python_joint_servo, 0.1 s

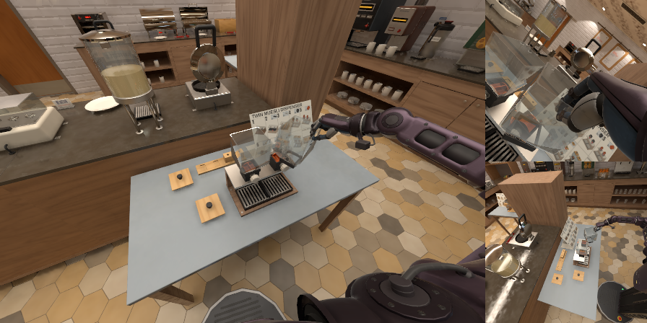R joints 38 90 -38 101 120 -34 -33, 494 -365 381, 35 22 -91, 81 42 41, 0, tips 12 33 103, 19 42 105, 5 43 104, -9 36 47, -18 35 43. Torso joints 731. Base. Head -14 46. Camera 129 -24 713, 68 -17 -72, -25 -97 0
arm.servo_j([0.665, 1.575, -0.660, 1.756, 2.099, -0.592, -0.582])
arm.gripper.move(0.000)
arm.move_thumb(0.012, 0.033, 0.103)
arm.move_index(0.019, 0.042, 0.105)
arm.move_middle(0.005, 0.043, 0.104)
arm.move_ring(-0.009, 0.036, 0.047)
arm.move_little(-0.018, 0.035, 0.043)
torso.move(0.731)
base.move(0.000, 0.000, 0.000)
head.move(-0.251, 0.799)

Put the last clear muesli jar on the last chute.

arm.servo_j([0.693, 1.513, -0.651, 1.845, 1.630, -0.551, -0.069])
arm.move_thumb(0.020, 0.068, 0.080)
arm.move_index(0.014, 0.020, 0.092)
arm.move_middle(0.003, 0.024, 0.091)
head.move(-0.248, 0.798)
